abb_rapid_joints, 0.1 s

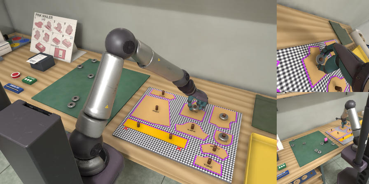R joints 13 34 -15 97 -27 19 51, 563 -272 36, 0 0 -100, 62 -78 0, 32, tips 15 22 124, 25 71 125, 6 67 125, -10 43 56, -22 41 51. Torso joints 562. Base. Camera -260 -371 746, 70 36 -61, 45 -89 -1
MoveAbsJ [13.5,34.4,-14.9,96.5,-26.7,18.5,51.3], vmax, fine, tool0;
g_MoveTo 31.9;
Set_thumb [15.1,22.0,124.3];
Set_index [24.7,70.5,125.1];
Set_middle [6.4,67.4,124.9];
Set_ring [-9.7,43.1,55.7];
Set_little [-22.0,41.5,50.9];
Set_torso [562.3];
Set_base [0.0,0.0,0.0];

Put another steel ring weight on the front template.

MoveAbsJ [13.1,35.0,-15.5,96.7,-26.8,17.6,51.8], vmax, fine, tool0;
g_MoveTo 17.1;
Set_thumb [17.8,43.2,119.1];
Set_index [21.7,57.5,122.1];
Set_middle [6.3,60.4,121.9];
Set_ring [-9.8,42.5,55.8];
Set_little [-21.6,41.5,50.9];
Set_base [-0.1,0.2,0.0];
